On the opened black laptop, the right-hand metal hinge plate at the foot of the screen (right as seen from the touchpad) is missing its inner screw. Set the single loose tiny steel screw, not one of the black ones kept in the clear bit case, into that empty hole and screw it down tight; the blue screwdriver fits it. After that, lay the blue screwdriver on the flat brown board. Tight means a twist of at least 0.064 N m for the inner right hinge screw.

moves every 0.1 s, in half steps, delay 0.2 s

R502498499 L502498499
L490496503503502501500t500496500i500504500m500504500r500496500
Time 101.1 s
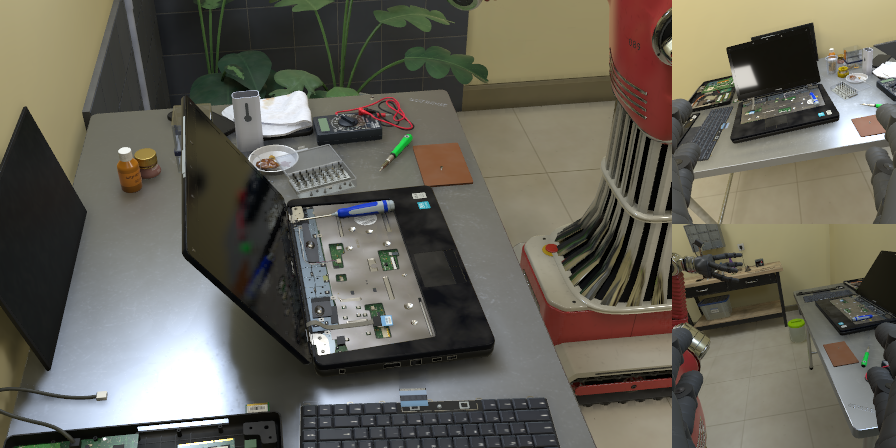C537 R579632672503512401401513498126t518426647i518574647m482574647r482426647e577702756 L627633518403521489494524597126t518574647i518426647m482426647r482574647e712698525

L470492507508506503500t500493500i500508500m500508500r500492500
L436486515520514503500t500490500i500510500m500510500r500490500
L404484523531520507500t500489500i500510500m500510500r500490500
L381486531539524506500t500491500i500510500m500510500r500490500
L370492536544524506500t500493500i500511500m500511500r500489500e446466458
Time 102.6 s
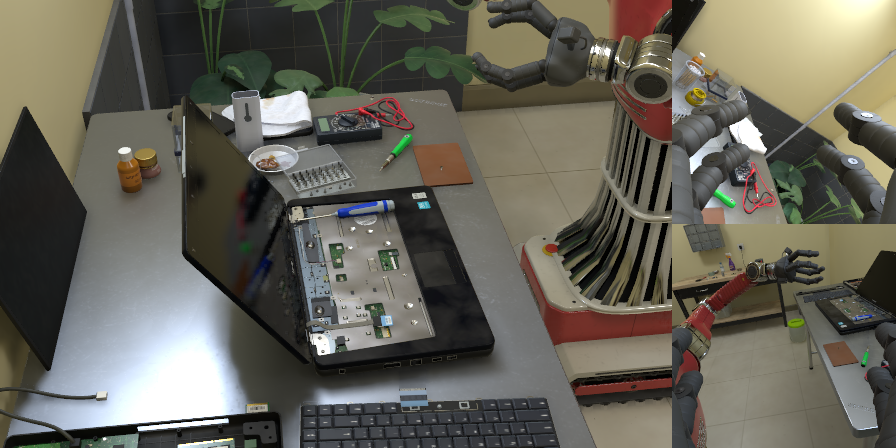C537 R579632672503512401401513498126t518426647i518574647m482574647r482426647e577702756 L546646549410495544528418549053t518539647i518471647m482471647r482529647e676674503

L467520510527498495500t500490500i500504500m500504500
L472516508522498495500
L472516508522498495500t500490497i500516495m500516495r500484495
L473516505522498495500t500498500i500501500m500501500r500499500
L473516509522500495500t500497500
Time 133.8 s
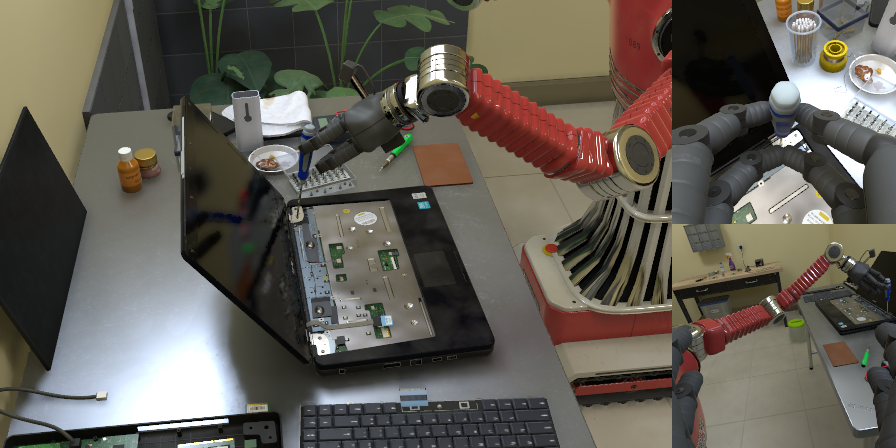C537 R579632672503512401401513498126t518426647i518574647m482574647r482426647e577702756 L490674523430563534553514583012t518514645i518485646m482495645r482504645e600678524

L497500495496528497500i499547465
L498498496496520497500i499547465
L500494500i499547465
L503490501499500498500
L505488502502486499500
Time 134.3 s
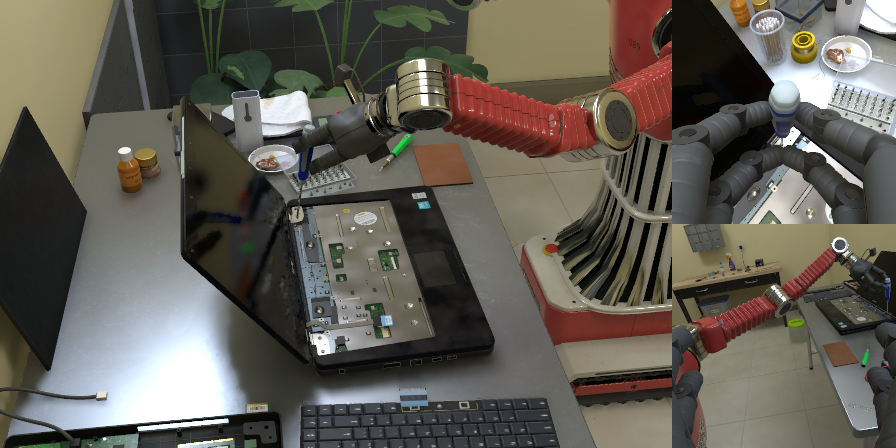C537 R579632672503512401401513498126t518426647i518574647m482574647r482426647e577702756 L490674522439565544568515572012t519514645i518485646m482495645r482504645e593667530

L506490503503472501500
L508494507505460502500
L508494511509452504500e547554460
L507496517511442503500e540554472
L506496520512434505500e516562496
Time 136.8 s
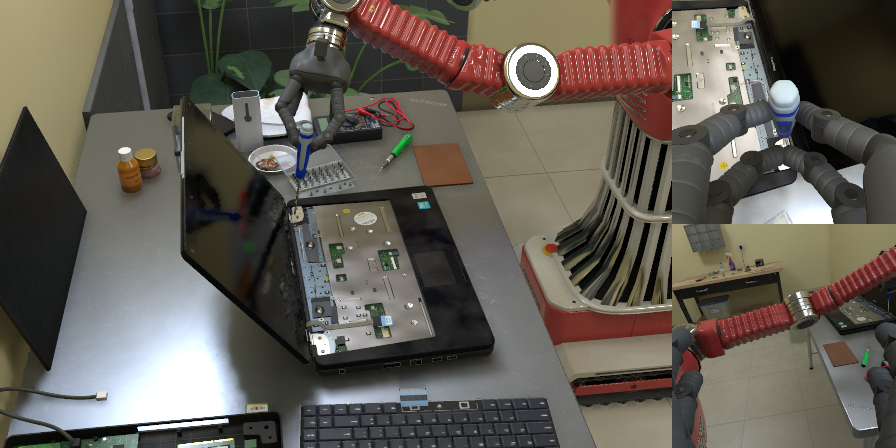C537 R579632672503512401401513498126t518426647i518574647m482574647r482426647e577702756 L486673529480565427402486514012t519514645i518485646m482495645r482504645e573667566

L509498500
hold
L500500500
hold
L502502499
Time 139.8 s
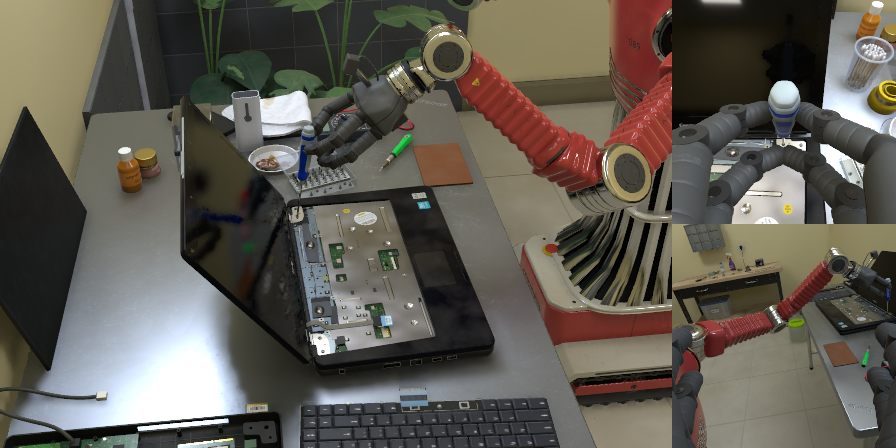C537 R579632672503512401401513498126t518426647i518574647m482574647r482426647e577702756 L490674525420559492494505600012t518514645i518485646m482495645r482504645e602689524

L499498489491550496500i501547464
L497498490491550496500i501547465
L496498488491552496500i501547464
L494498489494552497500i501547464
L495498491494546497500i502547464
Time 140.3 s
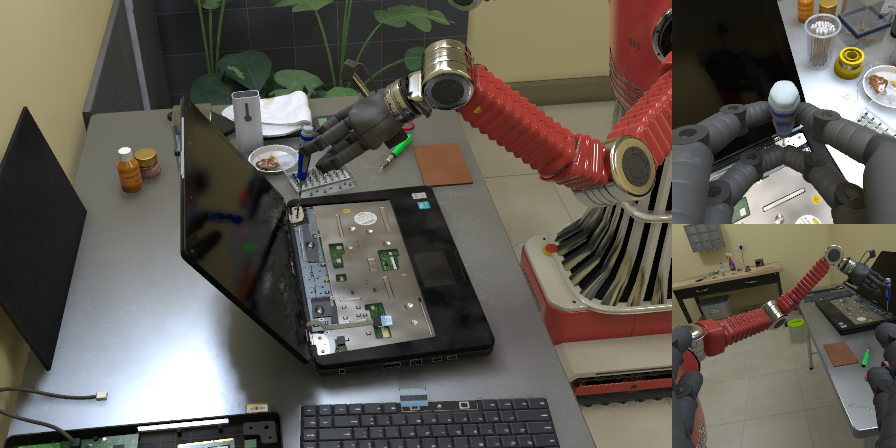C537 R579632672503512401401513498126t518426647i518574647m482574647r482426647e577702756 L490674523426562526542512590012t518514645i518485646m482495645r482504645e600683525

L496498493492540497500i502547464
L496498493492532497500i502547465
L497498495495522498500i502547465
L499498498497514499500i502547464
Li502547464
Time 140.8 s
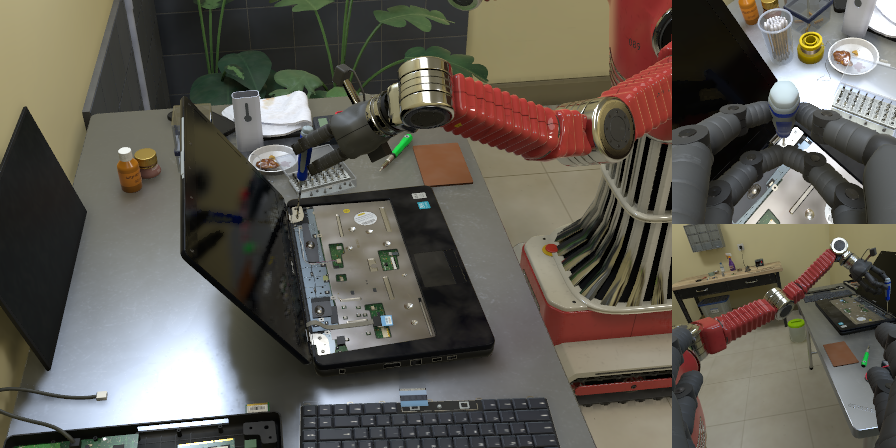C537 R579632672503512401401513498126t518426647i518574647m482574647r482426647e577702756 L489674522438565543566515573012t518514645i518485646m482495645r482504645e592669531

Li502547464
Li502547464
Li502547464
L502496499i502547464
L502490499i502547464
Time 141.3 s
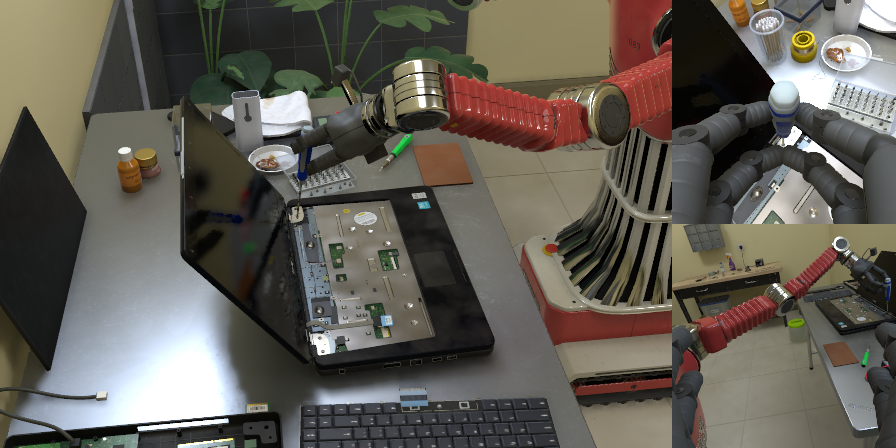C537 R579632672503512401401513498126t518426647i518574647m482574647r482426647e577702756 L489674522439565545568515571012t518514645i518485646m482495645r482504645e591667532

L502488499500496500500i502547464
L504486503500492500500i502547464
L506492503503480501500i502547464
L507494505505468502500i502547464
L508498507506458503500i502547464e539568462
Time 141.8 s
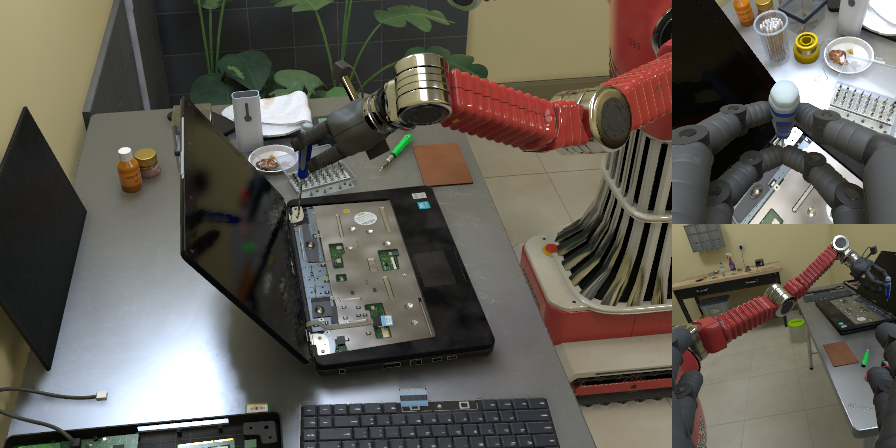C537 R579632672503512401401513498126t518426647i518574647m482574647r482426647e577702756 L489673522435565539561514578012t518514645i518485646m482495645r482504645e593670530

L508494511509450504500i502547464e540562468
L508496516509442504500i502547464e527564486
L507496519512434505500i502547464e506568508
L505498518513426504500i502547464e494556519
L503498519513420504500i502547464
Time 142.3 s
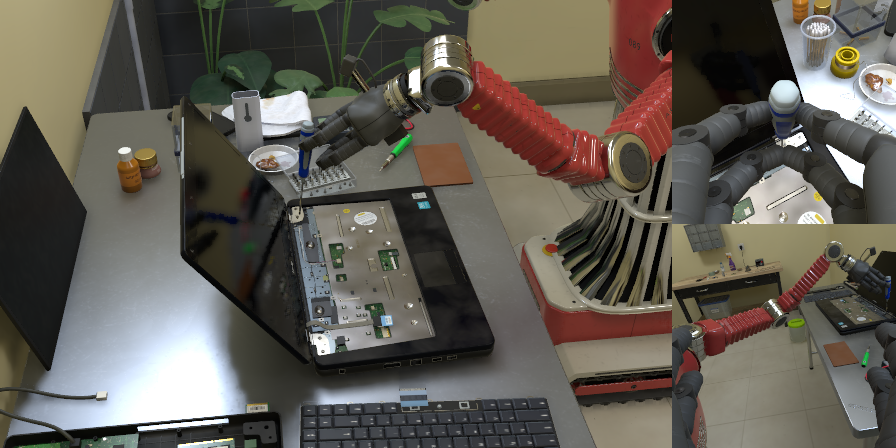C537 R579632672503512401401513498126t518426647i518574647m482574647r482426647e577702756 L491672524421561506514509599012t518514645i518485646m482495645r482504645e600687525

L499496521514410506500i502547464
L496496522516402505500i502547464
L491496521517396507500i502547464
L488496520516394505500i502547464
L487496518514400506500i502547464e424442605
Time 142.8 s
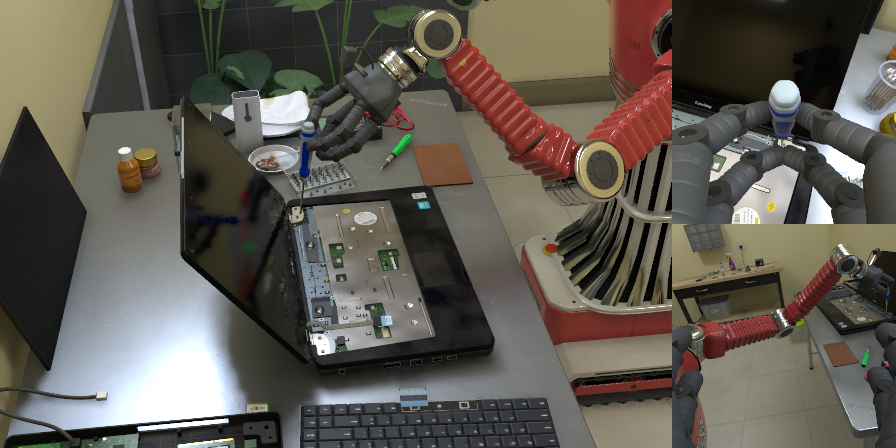C537 R579632672503512401401513498126t518426647i518574647m482574647r482426647e577702756 L490673527432560457443496582012t518514645i518485646m482495645r482504645e590691538

L487494514511416503500i502547464e440432597
L490494507509430504500i502547464e451428589
L490498507508444503500i502547464e463430580
L493498504505460502500i502547464
L498498501503476501500i502547464
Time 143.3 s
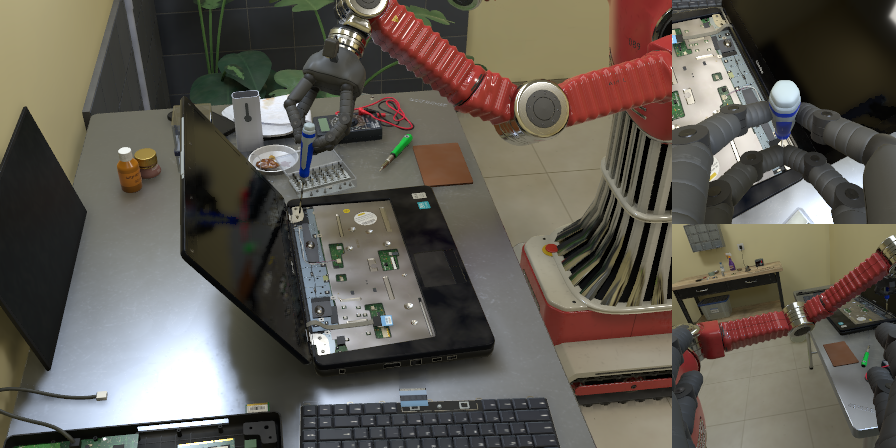C537 R579632672503512401401513498126t518426647i518574647m482574647r482426647e577702756 L487673529475564428403486521012t518514645i518485646m482495645r482504645e575675561

Li501547464
Li501547464
Li501547464
Li501547464
Li501547464
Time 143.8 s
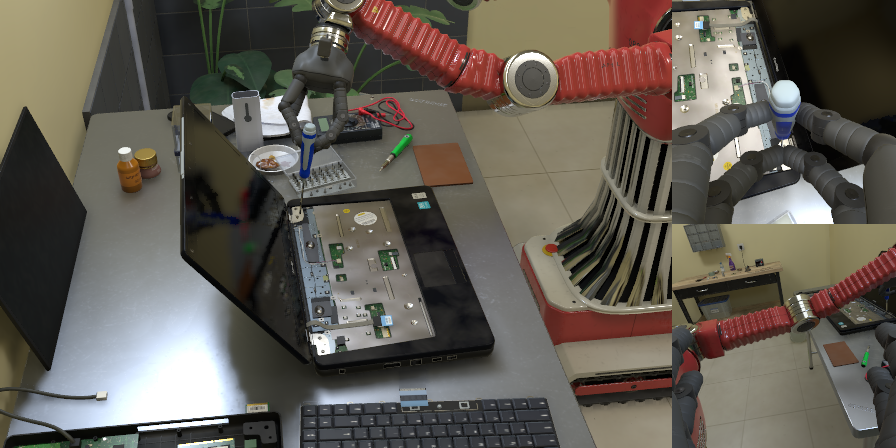C537 R579632672503512401401513498126t518426647i518574647m482574647r482426647e577702756 L487673529480565426402486514012t518514645i518485646m482495645r482504645e573670566

L500496500i501547464
L497496499i501547464
L497496499i501547464
L497498499i501547464
L500500500i501547464
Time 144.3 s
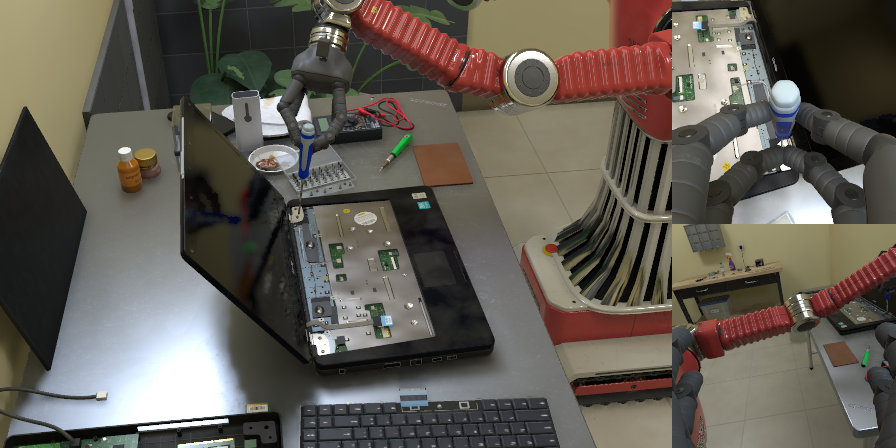C537 R579632672503512401401513498126t518426647i518574647m482574647r482426647e577702756 L487673529480565427402486514012t518514645i518485646m482495645r482504645e573669567

L500500500i501547464
L502502499500504500500i501547464
L504502500497514499500i501547464
L508502498497524499500i501547464
L512502496495534498500i501547464
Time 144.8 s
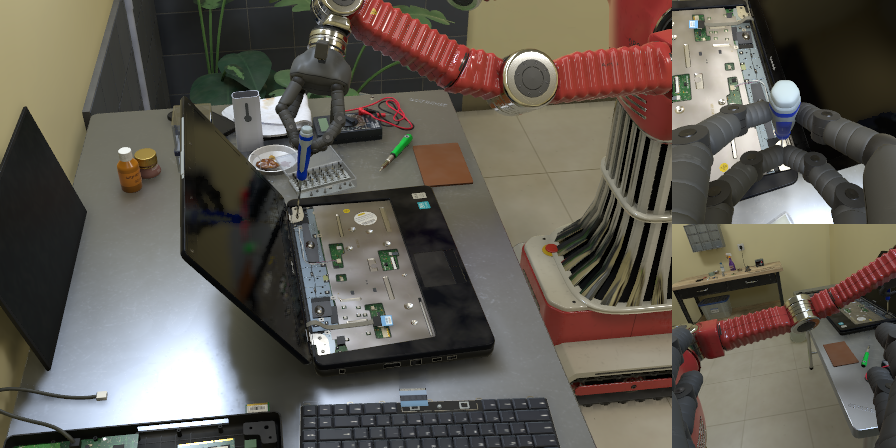C537 R579632672503512401401513498126t518426647i518574647m482574647r482426647e577702756 L486674529475564427403486521012t518514645i518485646m482495645r482504645e573672565

L512502496494546497500i501547464
L513502495491558496500i501547464
L514502493491564496500i501547464e550556418
L513500491489566497500i501547464
L511500487488568495500i501547464
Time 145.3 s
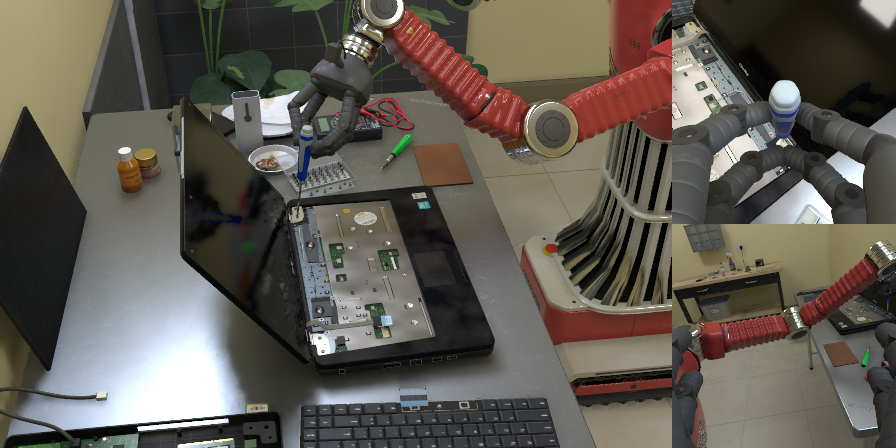C537 R579632672503512401401513498126t518426647i518574647m482574647r482426647e577702756 L488674528449560439420491559012t518514645i518485646m482495645r482504645e582687548

L510500488490568494500i501547464
L510500486491568496500i501547464
L508500485491568496500i501547464e550506445
L505498484491568496500i501547464
L503498485491568496500i501547464
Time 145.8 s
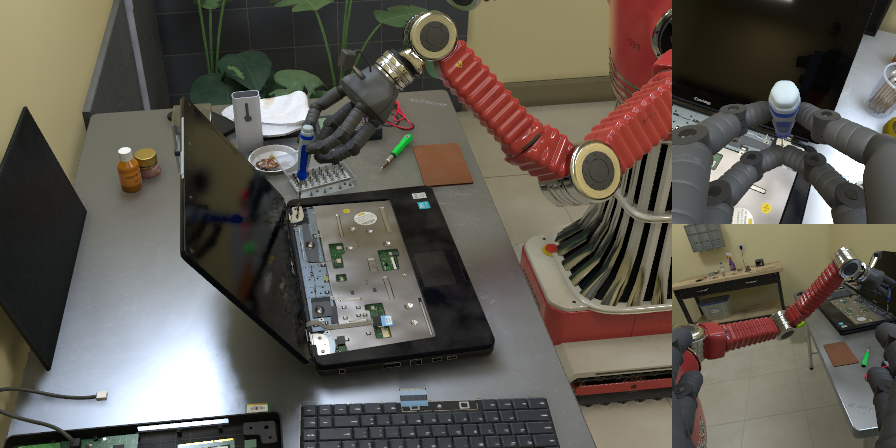C537 R579632672503512401401513498126t518426647i518574647m482574647r482426647e577702756 L490674526423559477472502596012t518514645i518485646m482495645r482504645e596694532

L502498486489568497500i501547464
L501498484489570497500i501547464
L499498485491568496500i501547464
L496498484490566494500i501547464
L495498487489562497500t500469482i501547464
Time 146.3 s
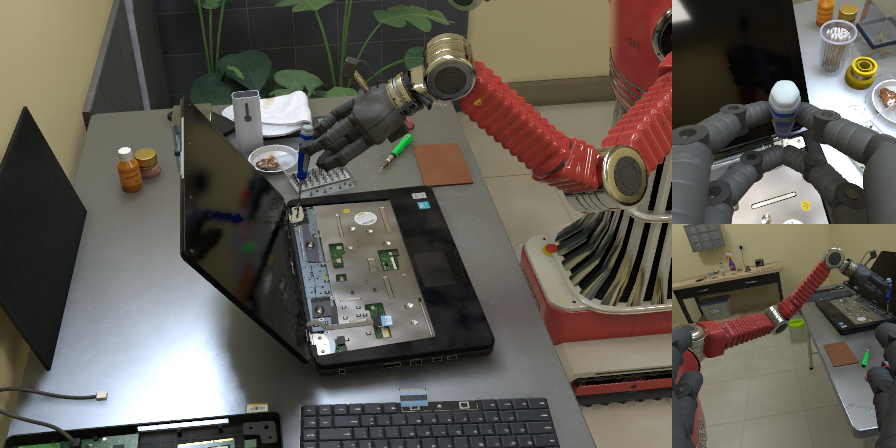C537 R579632672503512401401513498126t518426647i518574647m482574647r482426647e577702756 L490674524422561515527510596012t518514645i518485646m482495645r482504645e600688526

L496498488491556496500i501547464
L495498491492544497500i501547464
L497498495495530498500i501547464
L498496496496518500500i501547464
L501490497497508499500i501547464
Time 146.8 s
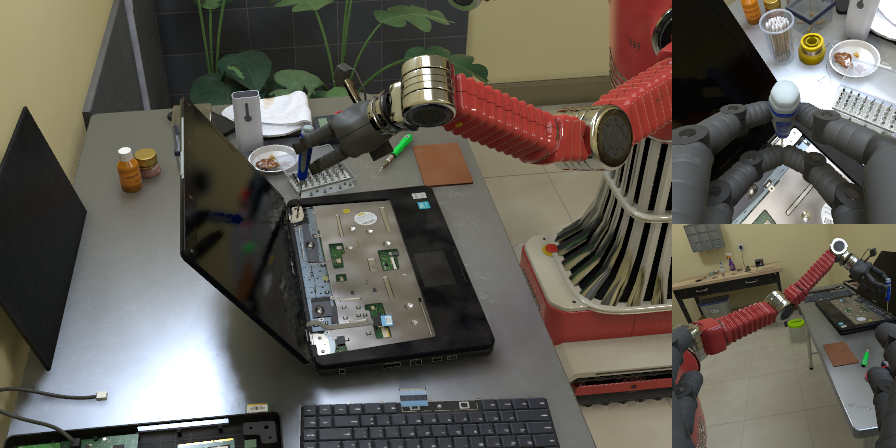C537 R579632672503512401401513498126t518426647i518574647m482574647r482426647e577702756 L489674522438565544567515573012t518514645i518485646m482495645r482504645e592671532

L502488499499498498500i501547464
L504488503500492500500i501547464
L506492503503480501500i501547464
L506494503505468502500i501547464
L506494508506456503500i501547464
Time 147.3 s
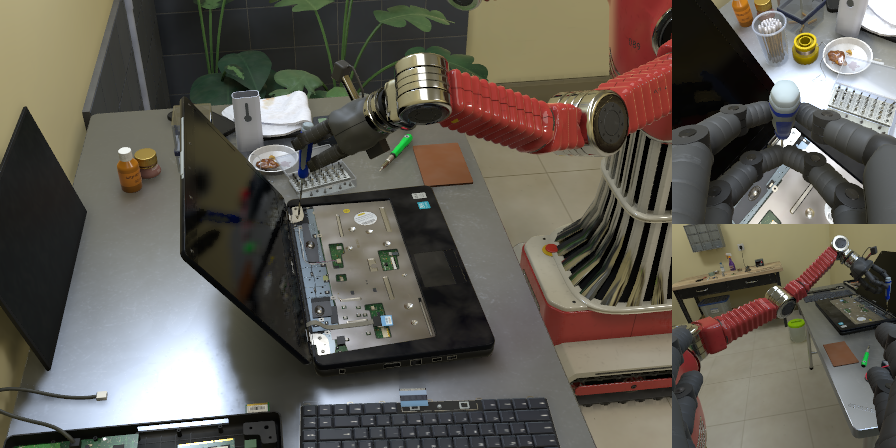C537 R579632672503512401401513498126t518426647i518574647m482574647r482426647e577702756 L490673522435565539561514578012t518514646i518485646m482495645r482504645e592672531

L507494514509446504500i501547464
L507496517509440504500i501547464e519574497
L507496517512430505500i501547464e499572521
L503498519514418506500i501547464e487558532
L501496520514410506500i501547464
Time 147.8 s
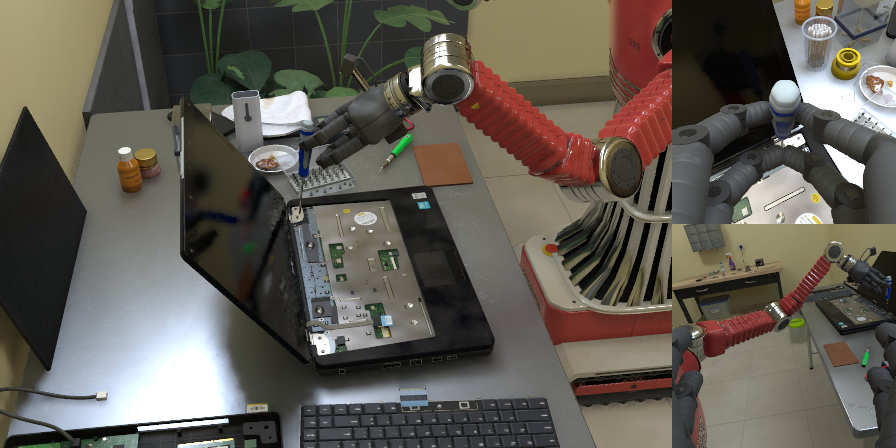C537 R579632672504512401401513498126t518426647i518574647m482574647r482426647e577702756 L490673524421561509518510598012t518514646i518485646m482495645r482504645e597691529

L497496520516404505500i501547464
L491498521516398505500
L488496520516396505500
L485494519516394505500
L485494515513408504500e436432594
